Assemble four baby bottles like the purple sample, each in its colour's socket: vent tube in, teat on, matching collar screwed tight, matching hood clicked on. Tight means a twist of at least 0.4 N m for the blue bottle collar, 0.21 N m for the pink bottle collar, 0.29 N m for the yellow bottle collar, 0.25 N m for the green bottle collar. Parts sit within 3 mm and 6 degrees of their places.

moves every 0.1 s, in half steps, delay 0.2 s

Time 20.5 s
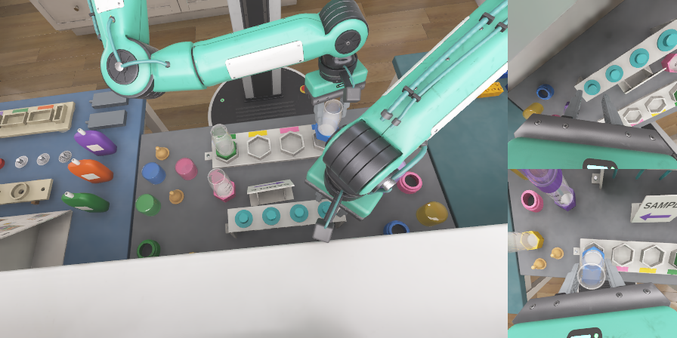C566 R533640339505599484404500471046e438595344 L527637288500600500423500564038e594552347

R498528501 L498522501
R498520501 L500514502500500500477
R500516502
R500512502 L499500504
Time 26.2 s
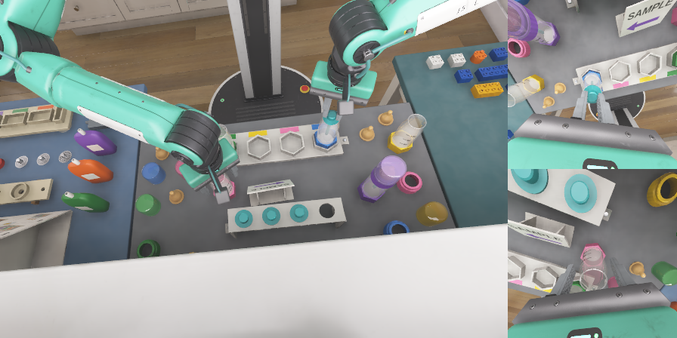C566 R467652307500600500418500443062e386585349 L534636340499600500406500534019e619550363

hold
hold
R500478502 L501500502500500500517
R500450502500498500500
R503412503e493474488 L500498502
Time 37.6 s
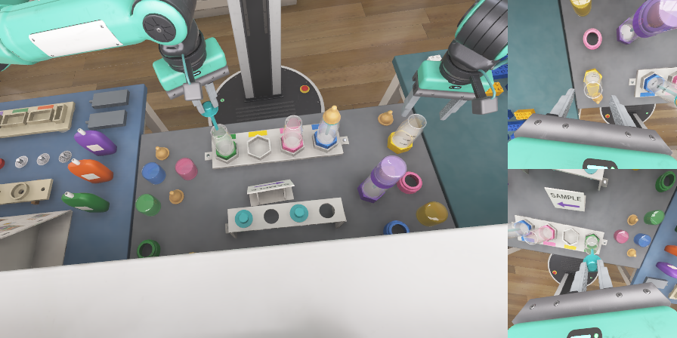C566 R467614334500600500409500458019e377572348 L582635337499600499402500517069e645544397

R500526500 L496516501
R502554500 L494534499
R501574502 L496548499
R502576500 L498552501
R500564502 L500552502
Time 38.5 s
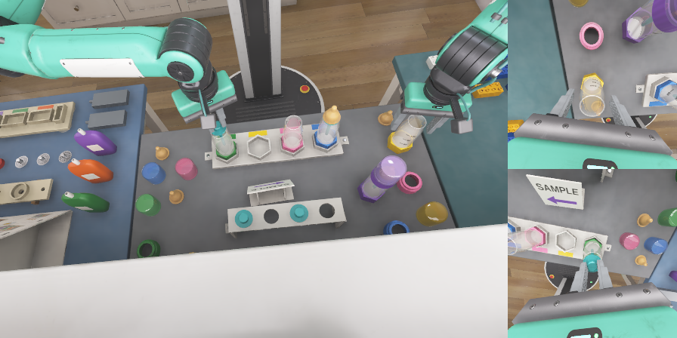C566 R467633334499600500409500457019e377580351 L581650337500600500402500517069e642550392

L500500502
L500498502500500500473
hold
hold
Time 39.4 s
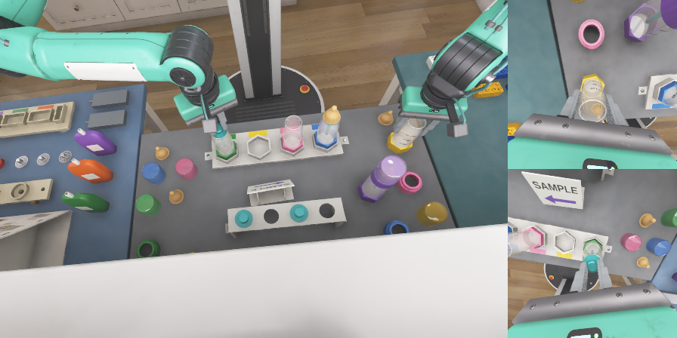C566 R467635334500600500409500457019e377581352 L581652337499600500402499517047e641550391

R498498501 L460442486498496500500
R498490501 L426434473496492501500
R498474501 L405438466494490500500
R490460499500502500500 L396446463494490500500e453492424
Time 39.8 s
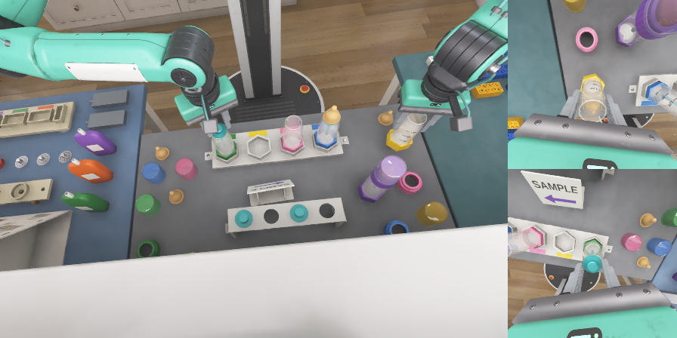C566 R468636334500600500409500457036e377581352 L578645335499600499401499516047e641548391

R458462487 L391454466494490500500e446494420
R420476474500504500508 L390456468494490500500e440494421
R396508472500506500500 L388460470494490500500e435498424
R390538478500506500500 L386464471494490500500e424502423
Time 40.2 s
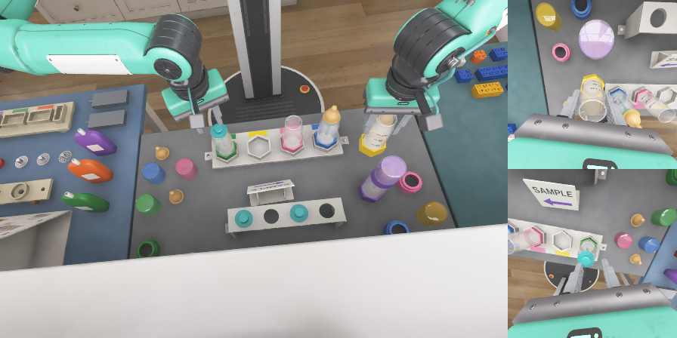C566 R462629332499600500409500458036e374577352 L554633327499600494400500507047e632547376

R387554496500506500500 L384472477494490500500e420502426
R389558515500506500500 L385478483496490501500e411502428
R395560533500504500500 L383486491498490501500
R405562542500504500500 L383496499498490501500
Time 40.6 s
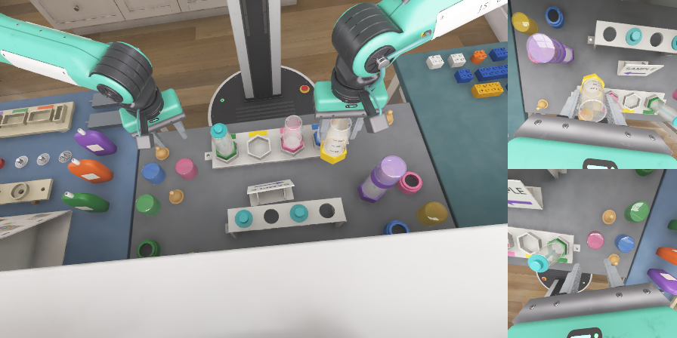C566 R441635328500600500407500462044e357572365 L533627322500600490400500501047e616546360

R432558532498504500500 L387510515501490502500
R462552519 L393526531506490501500e405530460
R487530509500502500500 L409546551508488502500e416542473
L428556564510488502500e434550485
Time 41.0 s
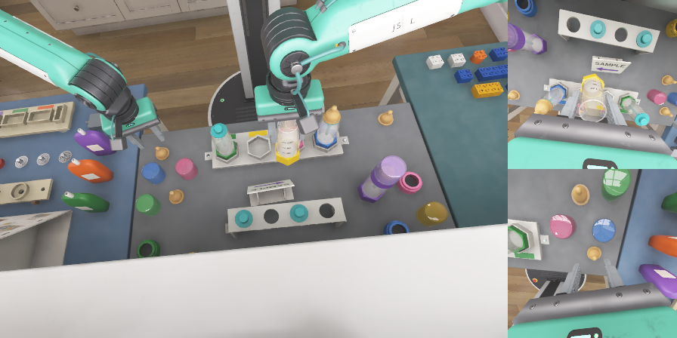C566 R420650336500600500406500465044e345569381 L505627322501600491400500492047e596550348

R502498500 L453554564512490503500e458546496
L473540549510494502500
R501498502 L489520528
hold
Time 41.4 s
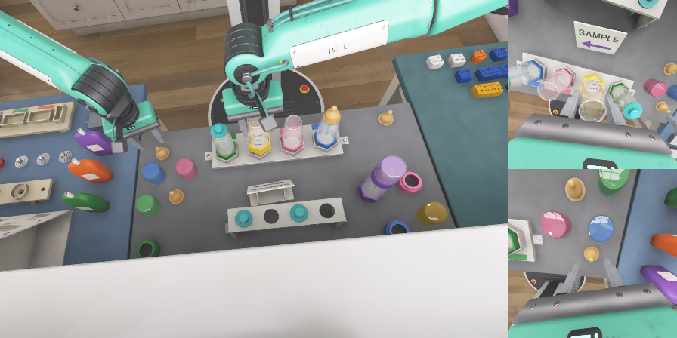C566 R419653336500600500406500466044e345569382 L491637333501600497401500485047e581559344

L501500502
hold
hold
hold
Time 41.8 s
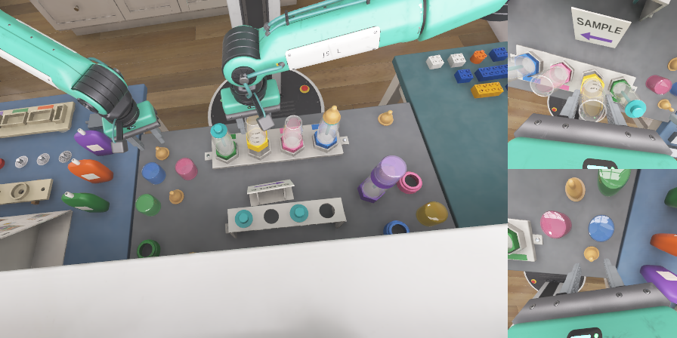C566 R419653336500600500406500466044e345569382 L490640337500600499401500484047e580561344

R504498501 L503498503
hold
R504496501 L504498501
hold
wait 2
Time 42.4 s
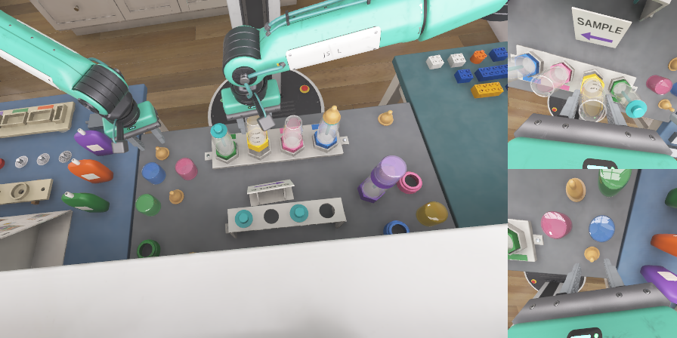C566 R420653336500600500406500466044e345569382 L490640337500600499401500484047e580561344

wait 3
R503524503500500500497 L503514503
R505548505500500500496 L503530503
R505560505 L501538502
R501556502500500500497 L500532502
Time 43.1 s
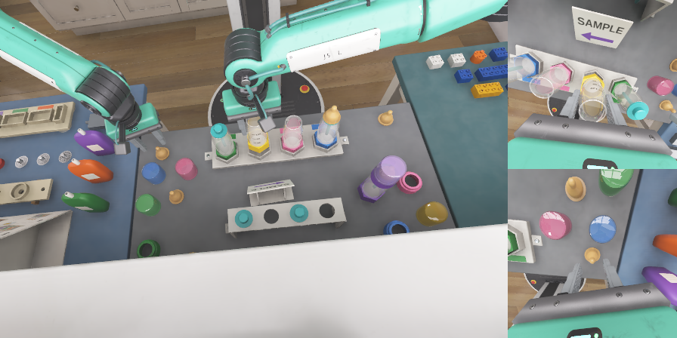C566 R420656336500600500406500466040e345570381 L490642337500600499401500484047e580562344

R501540502 L501524502498500501500
R502518500498500501497 L501516502
hold
R501498502500500500497 L501500502
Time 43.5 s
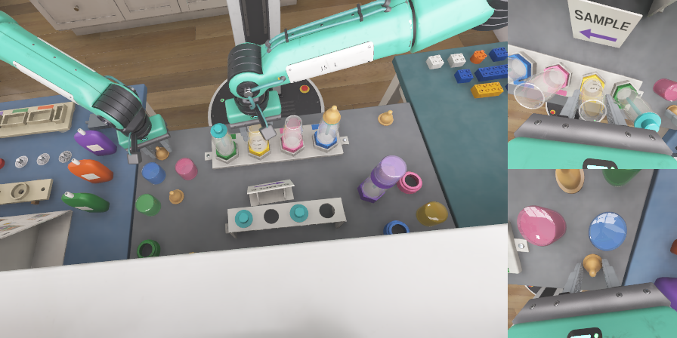C566 R420667336500600501406500466034e348575381 L490649337500600499401499484047e580567345

hold
R500498502500500500497
R501498502
hold
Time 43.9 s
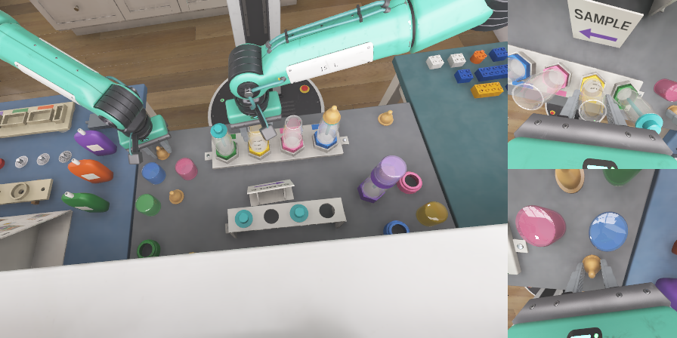C566 R420667336500600500406500466030e348576381 L490649337500600499401499484047e579567345

L501500502500500500516
hold
hold
hold
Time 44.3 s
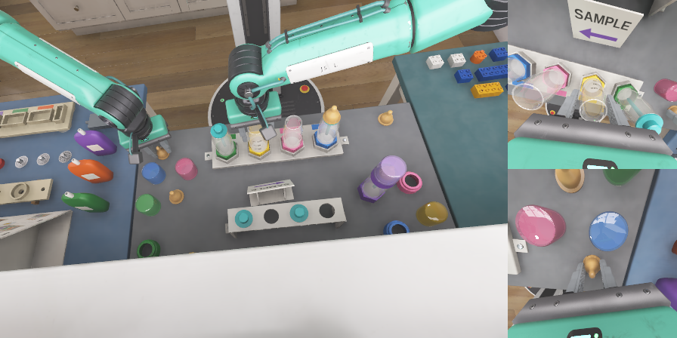C566 R420667337500600500406500466029e348576381 L490649337500600499401500484063e579567345

R502494500 L501494502
R502476500 L501476502
R506454501 L502452500
R527424501 L501418496500502500500e507448487
R554402499 L500396485500506500500
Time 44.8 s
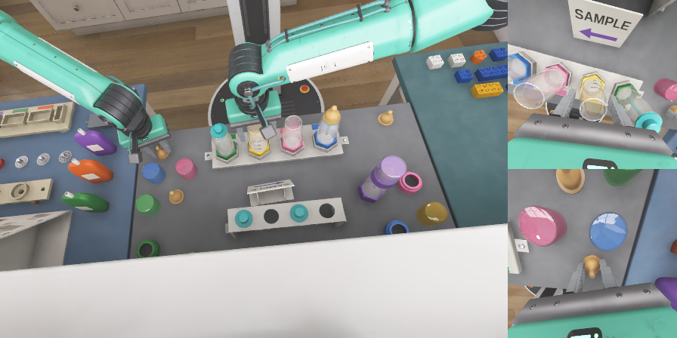C566 R420665336500600500406500466029e348575381 L490648337500600499401499484063e580566345

R581400500 L494408451500510500500
R599410498 L491436413502516500475
R608418496 L487466387502518500500
R610420497 L485484379500520500500e452486486
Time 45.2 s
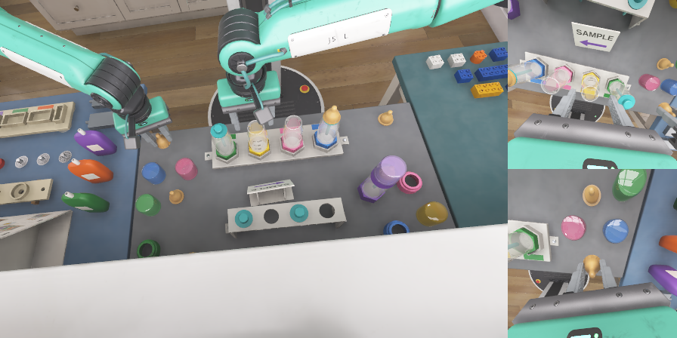C566 R430647336500600500406500466029e350572376 L489629332500600498401499488063e581555343

R612422499 L483492378500520500500e440490485
R607430500 L483496378498520500500
R587462499 L486516385498520500500
R562496501 L489538398498518500500
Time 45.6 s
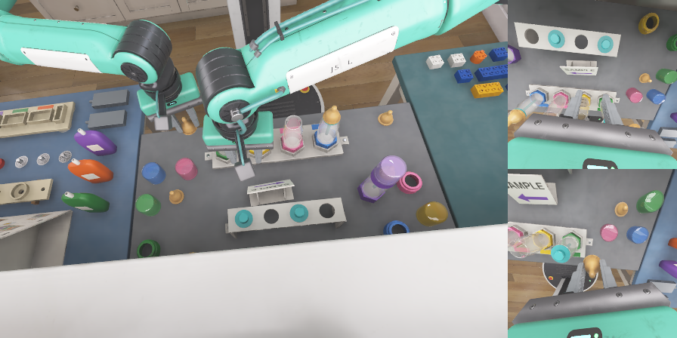C566 R453630335500600500406500466029e365576359 L486625306500600500400500502038e572551340

R531508502 L494556435498514500500
R510502502 L497556470498510500500
L500536494
L502512500
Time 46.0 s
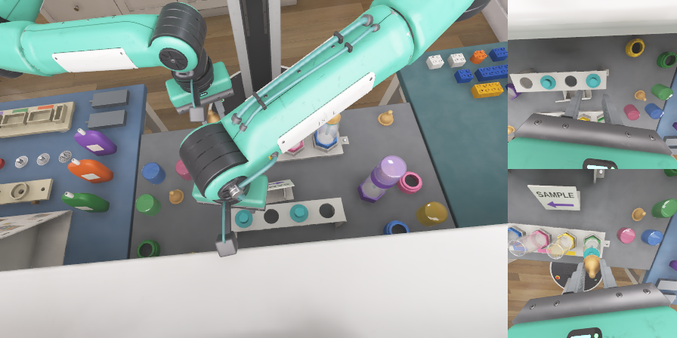C566 R467626334500600501406500466029e377579351 L483630286500600501401500514038e557556339

hold
hold
R502514500 L501516504
R504530501 L499530506e487514503
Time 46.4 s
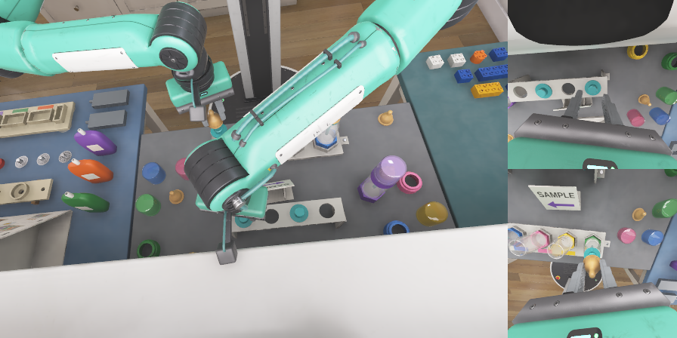C566 R467626334500600500406500466029e377579351 L483636284500600500401500517038e555559340

R504536501 L499536504e484516504
R503532503 L502530500
R503522503 L503522503
R501514502 L501512504
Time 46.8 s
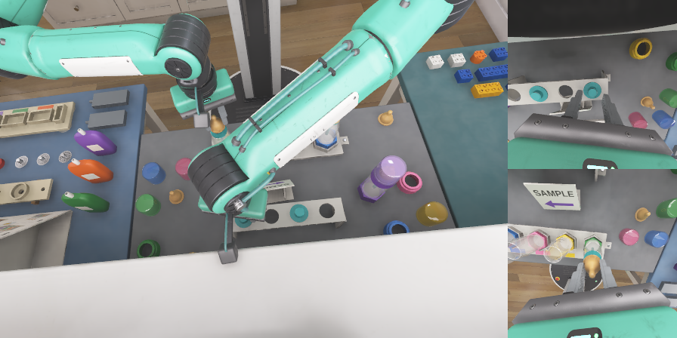C566 R467632334500600500406500466029e377581352 L482642284500600500401500517038e554561340

R501506502 L501504502
R501502502
hold
L501498502500500500477
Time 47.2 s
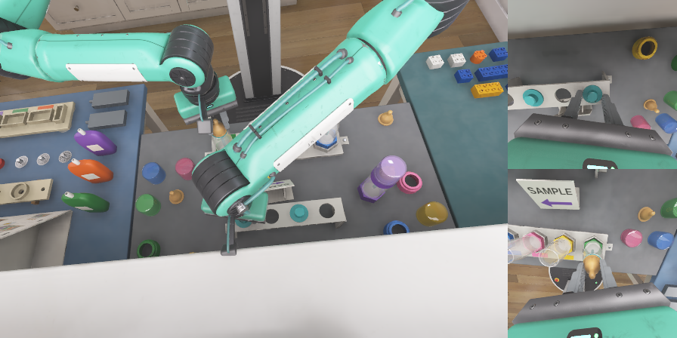C566 R467636334500600500406500466029e378582352 L482645285500600500401500517038e553563341

hold
hold
R501498502500500500497
R501498502500500500509
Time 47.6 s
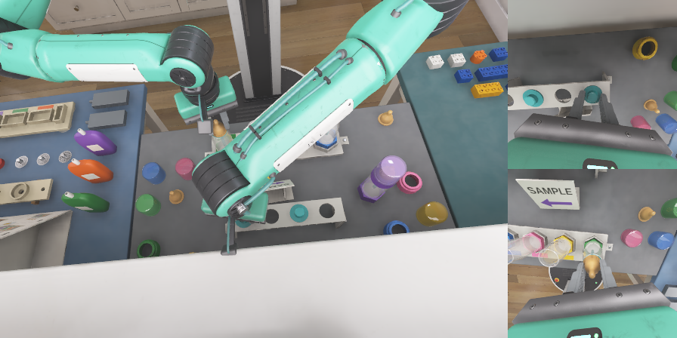C566 R468636334500600500406500466029e378582352 L482645284500600500401500517028e553563341

hold
R501498502500500500497
R501498502500500500509
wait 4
R501498502500500502515 L501482502
L501464502
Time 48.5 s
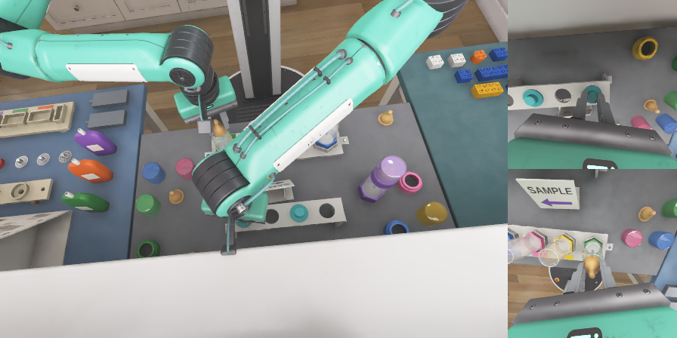C566 R467636334500600501406500466028e377582352 L482645284500600500401500517020e553563341

L502438500
R502494500 L503420503
R501476502 L501402504e518446492
R500452502 L501396511e520440493
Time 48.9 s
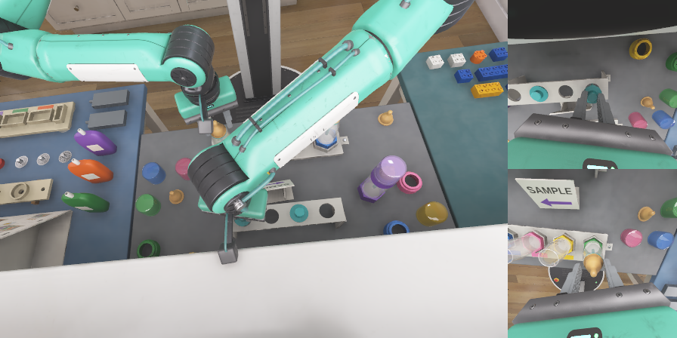C566 R467636334499600500406500466043e378582352 L482639284500600500401500517020e555560340

R494418499500508500500 L505392530500500500500e529440493
R483400496500518500500 L508398558
R450438485500530500500 L514430590
R416494473500538500500 L518468616
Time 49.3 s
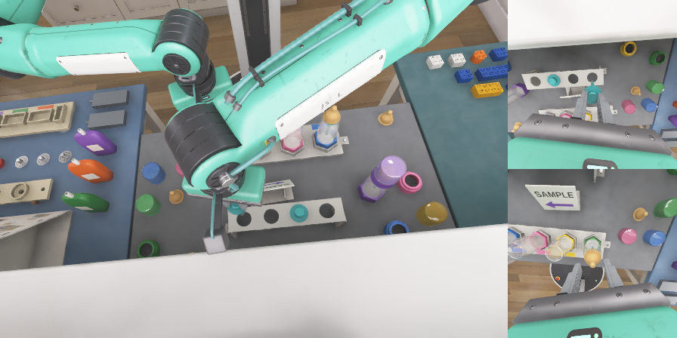C566 R467626334500600501405500468043e377578350 L483617287500600500401500517020e560548338

R405544460500544500500 L517490628e561494511
R412570449500546500500 L518498632e553494511
R427580436500546500500 L520506633e545502511
R440580425500544502500 L520514625e534514511
